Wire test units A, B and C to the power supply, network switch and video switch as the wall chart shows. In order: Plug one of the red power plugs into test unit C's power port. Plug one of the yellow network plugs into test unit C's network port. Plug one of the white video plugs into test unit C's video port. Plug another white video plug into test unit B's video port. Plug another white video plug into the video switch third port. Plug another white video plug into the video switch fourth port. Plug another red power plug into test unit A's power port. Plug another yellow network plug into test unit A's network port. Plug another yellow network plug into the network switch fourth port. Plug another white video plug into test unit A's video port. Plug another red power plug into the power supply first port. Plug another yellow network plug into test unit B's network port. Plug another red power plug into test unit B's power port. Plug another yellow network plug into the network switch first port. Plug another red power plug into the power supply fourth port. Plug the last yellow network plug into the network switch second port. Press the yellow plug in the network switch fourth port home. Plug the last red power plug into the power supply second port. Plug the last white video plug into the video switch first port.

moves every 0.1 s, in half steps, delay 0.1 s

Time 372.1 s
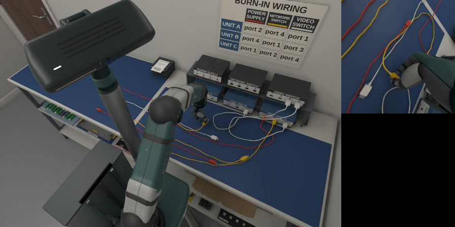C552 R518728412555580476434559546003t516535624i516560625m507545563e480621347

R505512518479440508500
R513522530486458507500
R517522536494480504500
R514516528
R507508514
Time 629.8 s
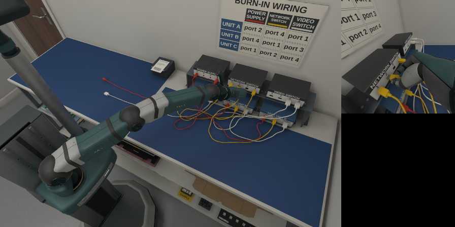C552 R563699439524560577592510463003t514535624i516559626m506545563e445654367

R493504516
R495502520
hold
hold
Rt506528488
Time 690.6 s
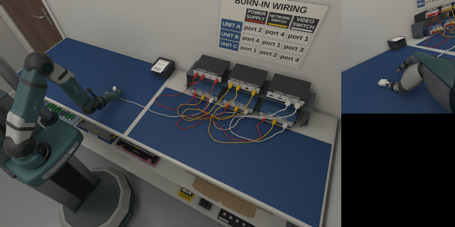C552 R383730483483552584598500520022t515521624i515573625m506543574e355619414

R484522554500492500500
R490522537500494500500
R494522519
R498514505
hold
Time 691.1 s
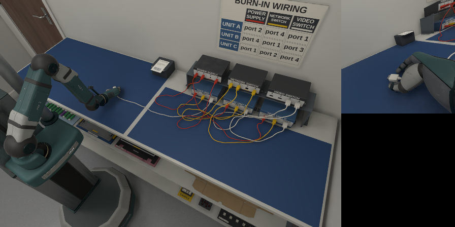C552 R380736493479552583597499525022t516521624i515573625m506543574e354626421

hold
Rt499505500i500495500
hold
hold
Rt499505500i500494500
Rt499505500
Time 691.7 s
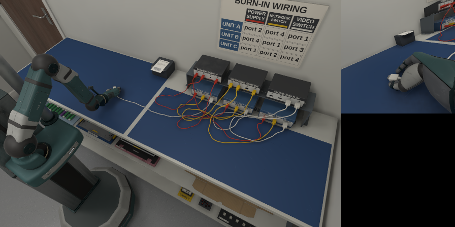C552 R380736493479552583597499525017t517525625i516571626m506543574e354627421

Rt499505500i500494500
Rt499505499i500492499
Rt499505499i500492499
Ri500492499
Rt499500500i500497499
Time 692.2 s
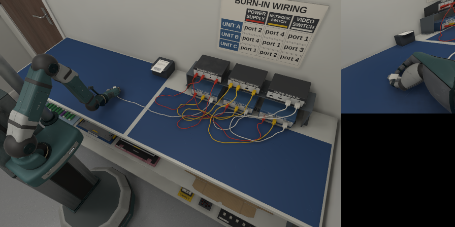C552 R380736493479552583597499525009t516531624i516565626m506543574e354627421

Rt500506498i501491497m500500499
Rt500512496i502485495m500500497
Rt500516495i502483494
Rm500500497
R500500500t500516495m500500497
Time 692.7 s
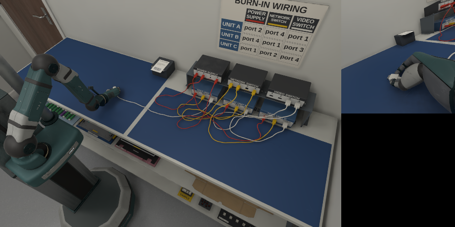C552 R380736493479552583597499525007t516532624i516562625m506544571e354627421

R498486499m500500497
R499468497m500500497
R501460498t501511497i502489497m500500497
R500462500t500506498i501494498m500500497
R500478500m500500497
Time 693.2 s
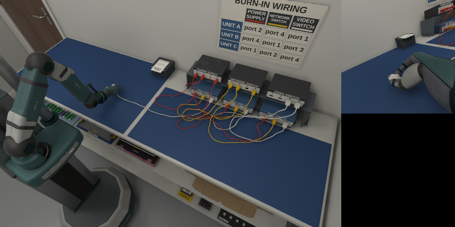C552 R380730493479552583597499525007t516532624i515562625m506544567e352622418

Ri501493498m500500497
R500498500m500501498
hold
hold
hold
R513474515
